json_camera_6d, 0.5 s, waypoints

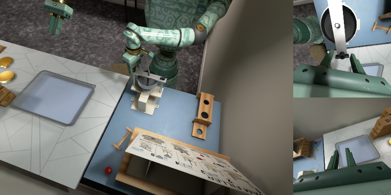R -424 -304 677, -32 93 17, -92 -35 17, 22. L -65 -154 792, -4 52 85, -62 65 -43, 52. Base. Camera 875, 5 -52 -85
{"right": {"position": [-0.424, -0.304, 0.677], "rotation": [-0.213, 0.104, -0.971, -0.923, -0.346, 0.166], "gripper": 0.022}, "left": {"position": [-0.065, -0.154, 0.792], "rotation": [0.783, 0.546, -0.297, -0.621, 0.655, -0.432], "gripper": 0.052}, "base": [0.000, 0.000, 0.000]}

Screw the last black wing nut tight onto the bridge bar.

{"right": {"position": [-0.424, -0.304, 0.677], "rotation": [-0.208, 0.104, -0.973, -0.926, -0.342, 0.161], "gripper": 0.022}, "left": {"position": [-0.065, -0.154, 0.792], "rotation": [0.920, -0.312, 0.237, 0.390, 0.792, -0.470], "gripper": 0.052}, "base": [0.000, 0.000, 0.000]}
